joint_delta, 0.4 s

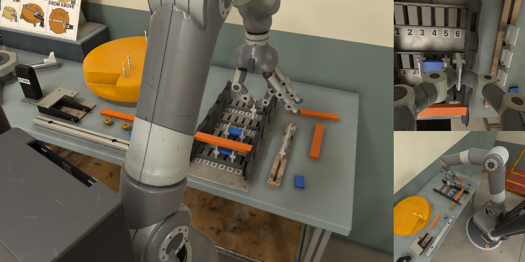R joints 5 14 17 101 -32 78 69, 561 62 142, 2 -9 -100, 25 -96 9, 3, tips 0 -15 176, 30 114 166, 0 11 178, -30 116 164. Torso joints 654. Base. Camera -173 -279 672, 62 47 -63, 60 -80 0

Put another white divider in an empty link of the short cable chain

R428596509429474481595497t500502499i500506494m500496498r500504497 B500500500
